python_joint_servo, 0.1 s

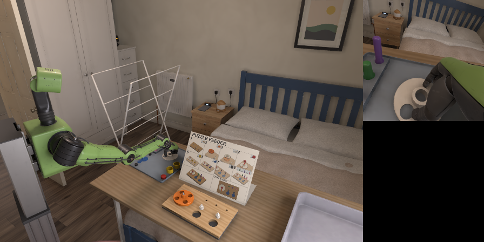R joints 53 -13 34 -47 17, 737 27 25, 1 31 -95, 100 -6 0, 33, tips 15 13 125, 15 80 125, 6 44 74, -10 40 66. Torso joints 696. Base. Camera -125 -1170 995, 57 70 -44, 77 -64 -2
arm.servo_j([0.924, -0.219, 0.586, -0.827, 0.291])
arm.gripper.move(0.033)
arm.move_thumb(0.015, 0.013, 0.125)
arm.move_index(0.015, 0.080, 0.125)
arm.move_middle(0.006, 0.044, 0.074)
arm.move_ring(-0.010, 0.040, 0.066)
torso.move(0.696)
base.move(0.000, 0.000, 0.000)

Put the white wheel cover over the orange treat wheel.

arm.gripper.move(0.025)
arm.move_thumb(0.015, 0.022, 0.125)
arm.move_index(0.015, 0.072, 0.125)
